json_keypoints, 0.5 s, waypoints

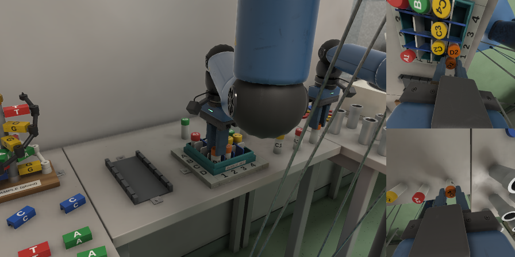R 302 -303 70, 0 0 -100, 0 -100 0, 26. L 322 86 79, 0 0 -100, -100 0 0, 26. Base. Camera -217 525 452, 75 -51 -42, -55 -84 3
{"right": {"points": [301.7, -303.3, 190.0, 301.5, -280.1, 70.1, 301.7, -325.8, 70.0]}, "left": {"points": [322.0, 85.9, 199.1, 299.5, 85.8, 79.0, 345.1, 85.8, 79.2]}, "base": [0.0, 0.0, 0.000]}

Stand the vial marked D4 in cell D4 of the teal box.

{"right": {"points": [301.8, -302.5, 199.4, 301.6, -292.2, 79.4, 301.6, -312.7, 79.4]}, "left": {"points": [321.5, 87.2, 202.6, 293.2, 86.1, 82.5, 350.8, 86.1, 82.7]}, "base": [0.3, -0.1, 0.000]}
